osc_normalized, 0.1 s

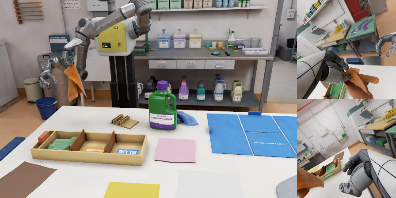R 499 -330 212, 42 80 -42, 89 -47 0, 31, tips 15 27 134, 25 74 135, 6 75 135, -11 75 132. L 580 -122 382, 0 0 -100, -64 77 0, 3, tips 20 -56 132, 26 -74 136, 6 -76 134, -11 -71 131. Base. Camera 1935 547 746, -91 -14 -40, -14 99 -4

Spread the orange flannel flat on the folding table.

[0.000, 0.000, 0.000, 0.000, 0.000, 0.000, 0.40, 0.000, 0.000, 0.000, 0.000, 0.000, 0.000, 0.000, 0.000, 0.000, 0.000, 0.000, 0.000, 0.000, 0.000, 0.000, 0.000, 0.000, 0.000, 1.00, 0.000, 0.000, 0.000, 0.000, 0.000, 0.000, 0.000, 0.000, 0.000, 0.000, 0.000, 0.000, 0.000, 0.000, 0.000]
